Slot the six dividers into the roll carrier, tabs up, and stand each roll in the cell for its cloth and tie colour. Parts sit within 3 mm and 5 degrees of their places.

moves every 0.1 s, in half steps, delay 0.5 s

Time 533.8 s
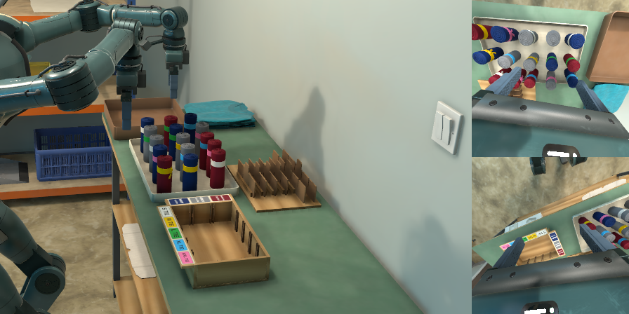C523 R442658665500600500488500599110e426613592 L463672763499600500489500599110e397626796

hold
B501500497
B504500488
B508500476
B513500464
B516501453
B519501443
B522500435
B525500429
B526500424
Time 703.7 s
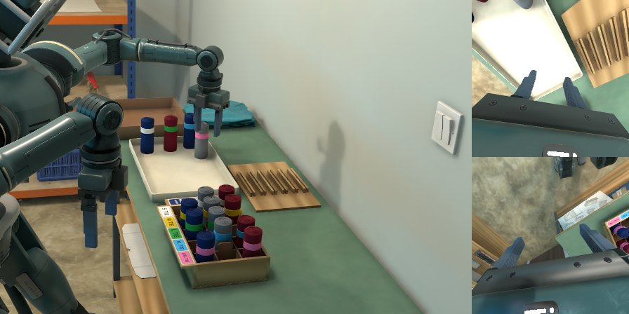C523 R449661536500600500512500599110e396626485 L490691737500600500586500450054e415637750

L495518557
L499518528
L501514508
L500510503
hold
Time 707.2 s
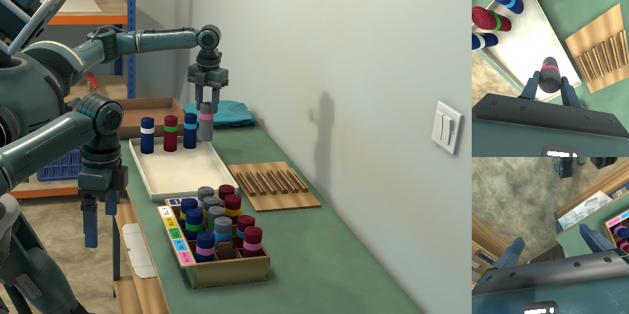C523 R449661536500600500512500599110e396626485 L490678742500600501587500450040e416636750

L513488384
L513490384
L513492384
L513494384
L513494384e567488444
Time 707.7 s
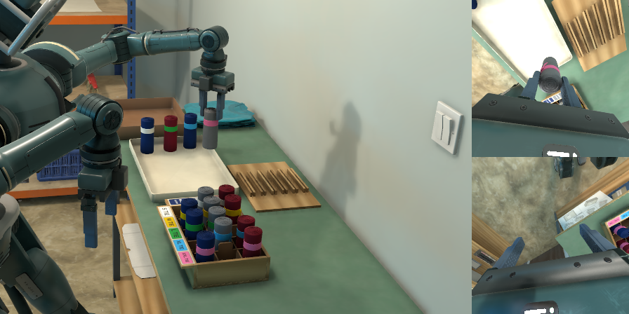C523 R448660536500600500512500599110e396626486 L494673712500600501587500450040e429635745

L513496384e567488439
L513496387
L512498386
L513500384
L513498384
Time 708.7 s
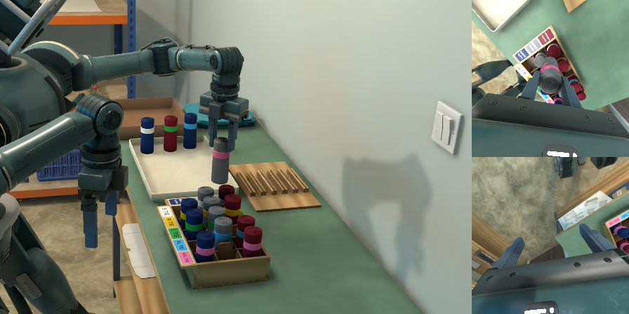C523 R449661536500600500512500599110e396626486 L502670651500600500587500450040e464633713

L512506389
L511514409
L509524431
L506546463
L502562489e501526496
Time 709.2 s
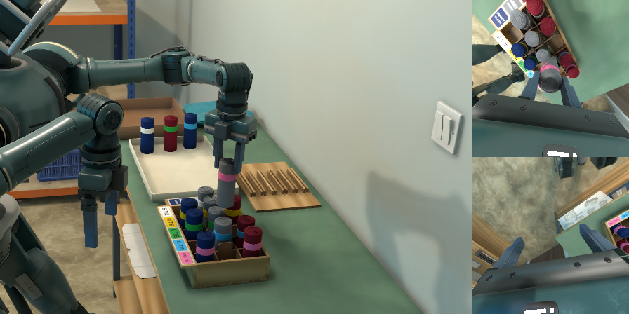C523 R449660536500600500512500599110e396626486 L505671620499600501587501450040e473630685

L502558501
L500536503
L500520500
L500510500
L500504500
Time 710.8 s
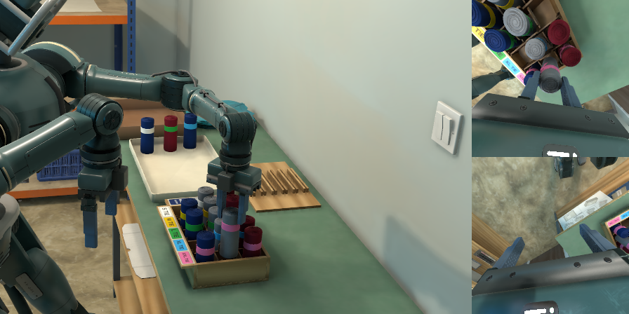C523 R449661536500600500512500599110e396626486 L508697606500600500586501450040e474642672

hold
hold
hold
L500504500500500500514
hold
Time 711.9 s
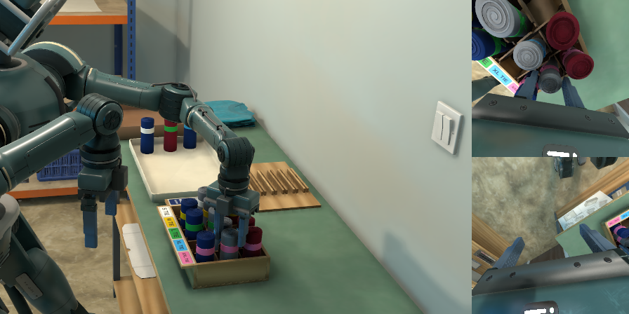C523 R449661536500600500512500599110e396626486 L508705605500600501586500450054e473647672

L499446504e503468508
L494424513
L486420538
L474438570
L467462596
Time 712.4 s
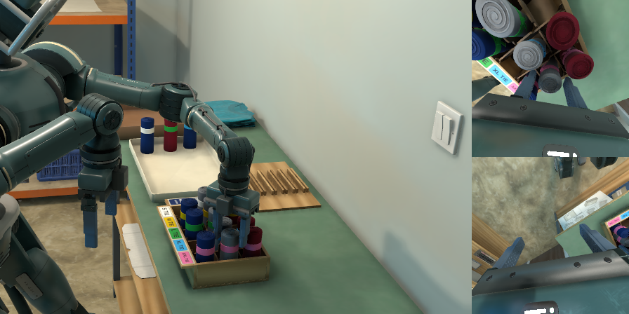C523 R449660536500600500512500599110e396626486 L508704606500600501586500450054e473645672

L463482606
L461494609
L459500611e464498612
L459502611
L459502611500500503500
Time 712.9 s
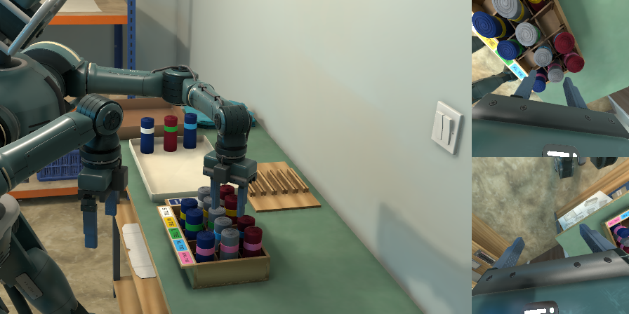C523 R448661535500600500512500599110e396626485 L504687616501600501586500450054e473638687

L461502612
L462502610
L461502609
L461502609
L461500609500500500500
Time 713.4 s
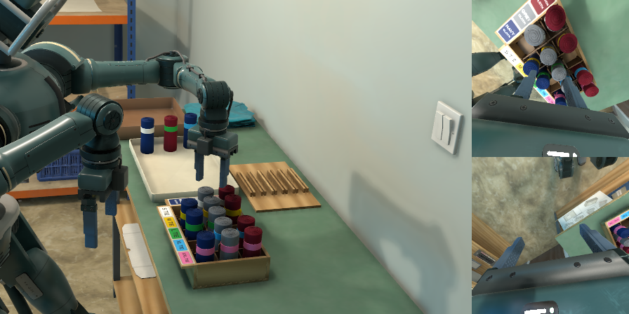C523 R449661536500600500512500599110e396626486 L493685644501600500586499450054e462638716

L461500609
L461500609
L462500610
L462500610
L459502611
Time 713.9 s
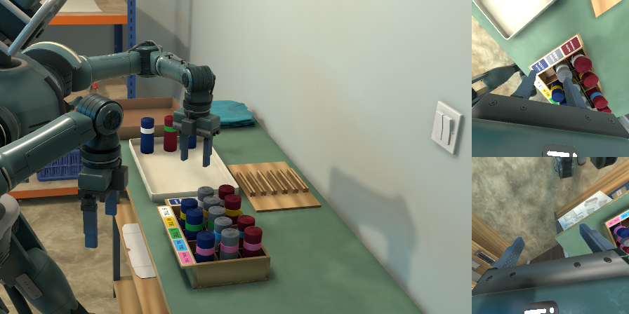C523 R449661536500600500512500599110e396626486 L482685673500600500586500450054e440639739

L459502611
L461502609
L461502609e407490506
L461504609e412496500
L462506610
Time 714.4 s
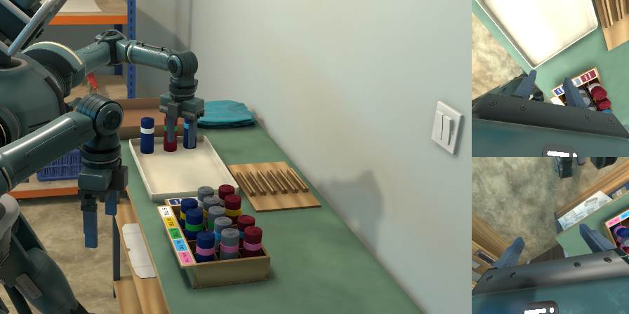C523 R449661536500600500512500599110e396626486 L472685702500600500586500450054e411636751

L462506610
L461506609
L461508609
L461512609e460500491
L461516609e467504492
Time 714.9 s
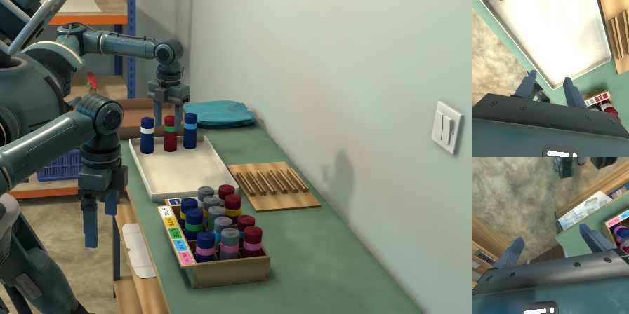C523 R449660536500600500512500599110e396626485 L461686731500600500586500450054e387633752

L465522602501500498500e478504494
L468528592
L475530568
L486528538
L495522512
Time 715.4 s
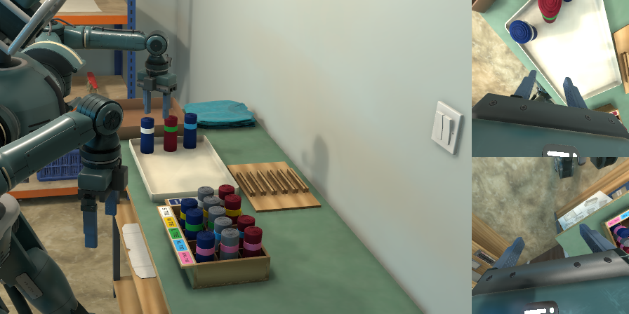C523 R449660536500600500512500599110e396626485 L449689762500600500586500450054e375632749

L500514503
hold
L501502498
hold
hold
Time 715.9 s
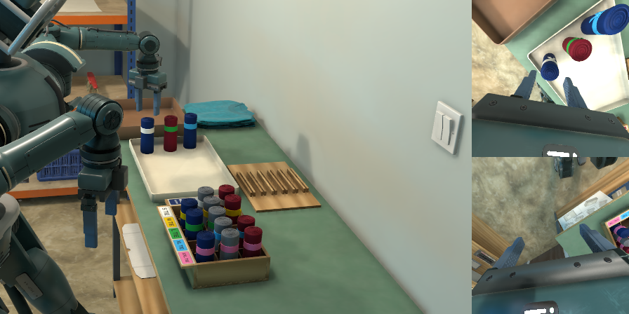C523 R449660536500600500512500599110e396626485 L443695777500600500586499450054e374633749

hold
L500512497
L502524494
L502532494
L501532498
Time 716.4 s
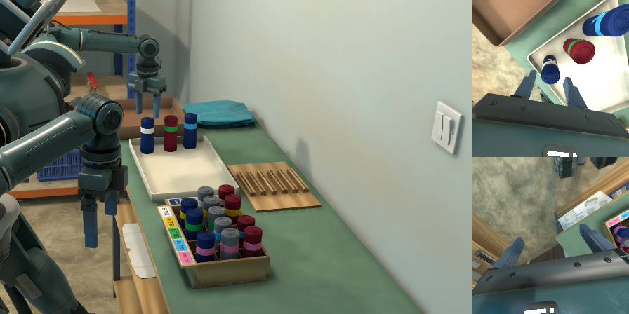C523 R449661536500600500512500599110e396626485 L443697777500600500586500450054e374633749

L500524500
L500514500
L500506500
hold
hold
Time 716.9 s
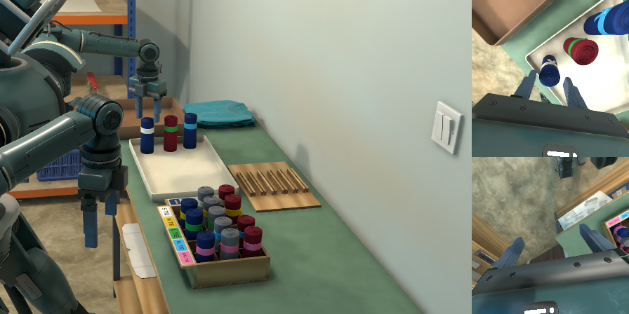C523 R449661536500600500512500599110e396626486 L444702776500600500586500450054e375633749

L500500500502500501478
hold
hold
hold
hold
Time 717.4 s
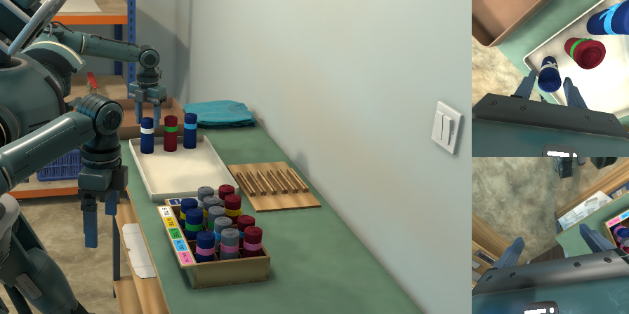C523 R449661536500600500512500599110e396626485 L444704776500600500586500450054e375633749

hold
L501490498
L501472496
L504452480
L512436455e491502498
L521434428
L526444409497500500500
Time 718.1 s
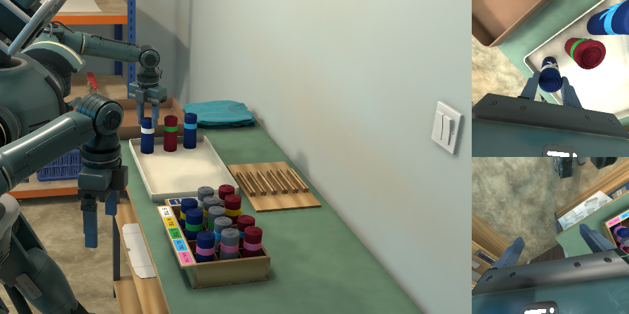C523 R449661536500600500512500599110e396626485 L444704776500600501586500450041e376633749

L528460397
L531470392
L531478392
L531482389e542508510
L531486389e552514511
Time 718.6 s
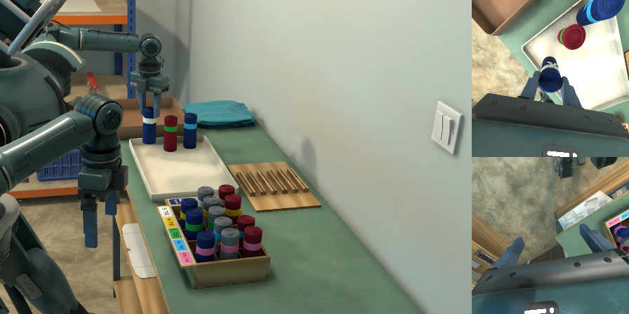C523 R449660536500600500512500599110e396626486 L447691765500600501586501450041e374632749

L532488387
L531490389
L531494389
L532496390
L531496389
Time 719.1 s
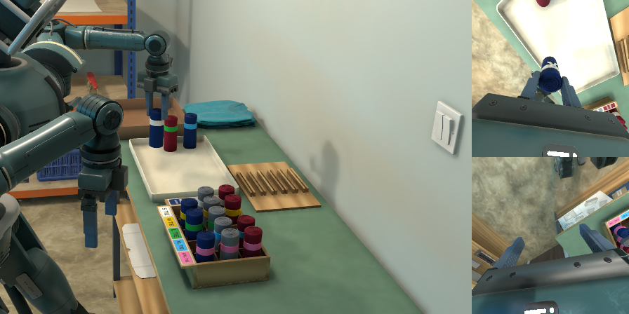C523 R449660536500600500512500599110e396626486 L455684737500600501586500450041e383633751

L532496387
L532498387
L531500389
L531500389e616504449
L531500389
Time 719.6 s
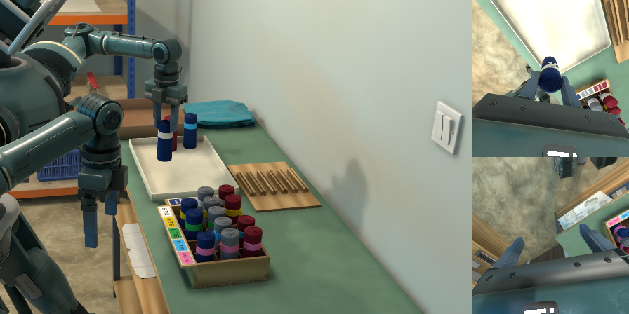C523 R449661536500600500512500599110e396626486 L464682708500600501586500450041e407635752

L531500389500500500500
L528502395
L526504406
L518508431
L510516464
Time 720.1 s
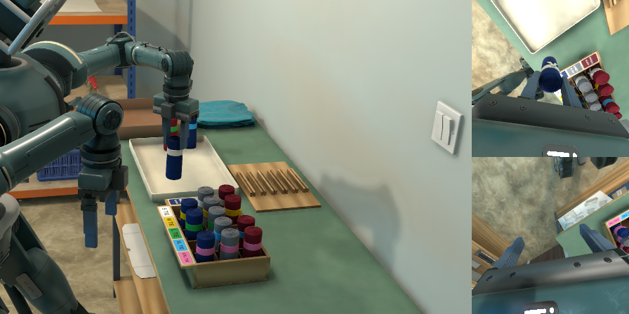C523 R449660536500600500512500599110e396626486 L472682678500600500586500450041e438637740

L505518488
L501514498
hold
L499502502
hold
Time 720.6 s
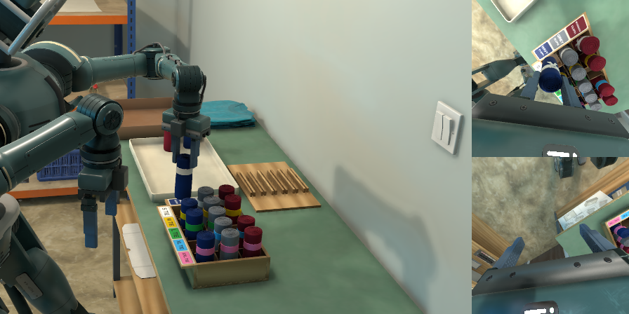C523 R449661535500600500512500599110e396626486 L479684655500600501586500450041e456639725

hold
hold
L498512499
L498526499
L498548499
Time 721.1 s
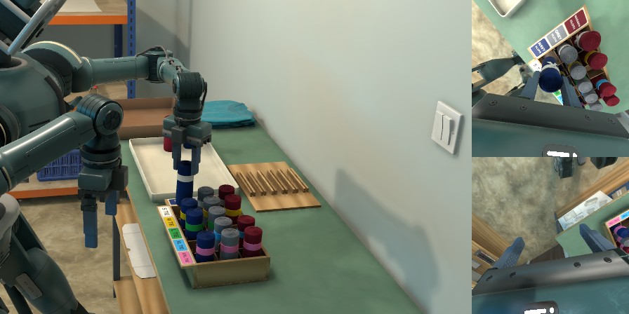C523 R449661536500600500512500599110e396626485 L479686655500600500586500450041e456640725

L500562500
L502566501e496520502
L502560501
L500544500
L499528502
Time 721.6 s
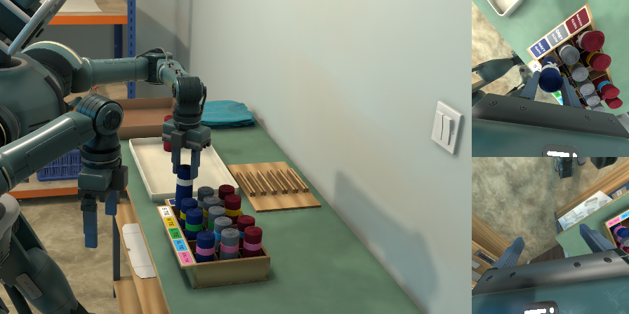C523 R449661536500600500512500599110e396626485 L479693654500600500586500450041e455642725

L500512500
hold
hold
hold
L502504501500500500513
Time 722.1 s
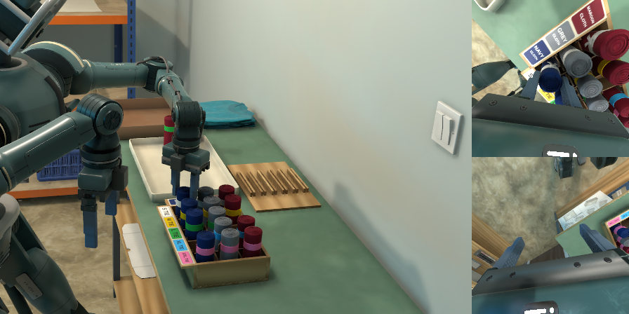C523 R449661536500600500512500599110e396626485 L479704654500600500586500450041e454647725

hold
hold
hold
hold
hold
L500490500
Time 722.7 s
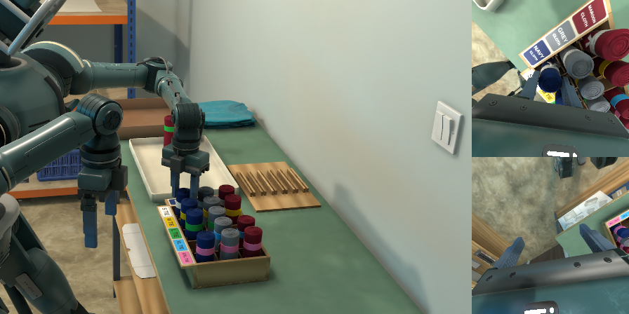C523 R449661536500600500512500599110e396626485 L479705654500600500586500450054e454647725

L500472500
L499450504
L497428513
L494426537
L489446570
L488470599
L488488609
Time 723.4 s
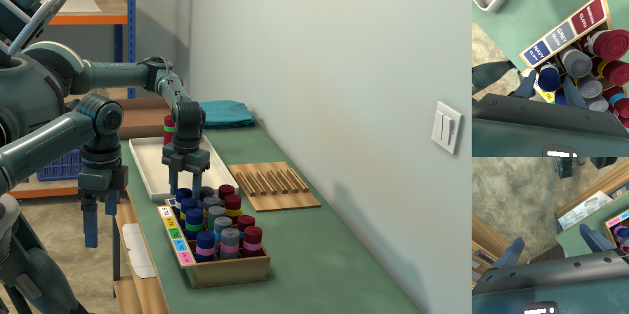C523 R449661536500600500512500599110e396626486 L479701655500600500586500450054e454645725

L486498610
L485502612
L487502613
L487500613
L487500613
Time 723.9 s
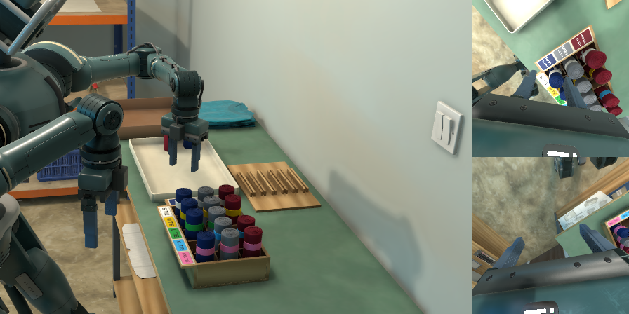C523 R449661536500600500512500599110e396626486 L477687674500600500586500450054e440640739

L487500613
L485500612
L486500610
L486502610e438492507
L487502613e446500504
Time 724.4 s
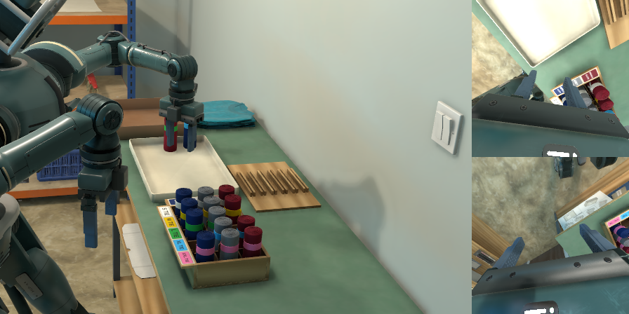C523 R449661536500600500512500599110e396626485 L473687700500600500586500450054e414636750

L487502613
L485504612
L485504612
L487506613501500498500
L488508611
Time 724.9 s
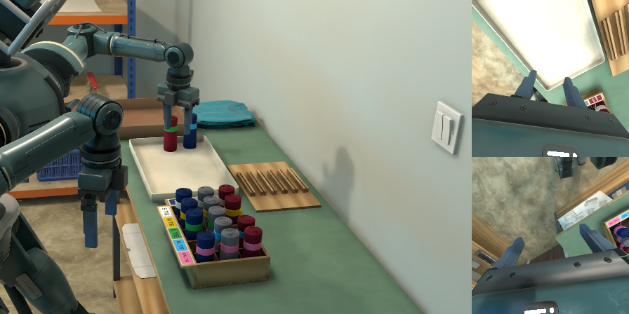C523 R449660536500600500512500599110e396626485 L468687733500600500586500450054e396634752

L486512610
L487516603
L488524590
L492526567
L497524534
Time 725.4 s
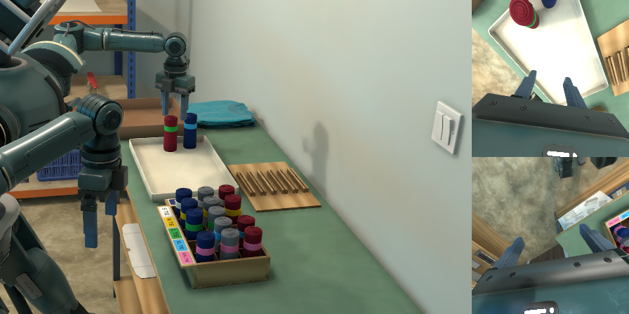C523 R449661536500600500512500599110e396626485 L465689759500600500586500450054e390633752

L501520511
L500514503
hold
L500502500
hold
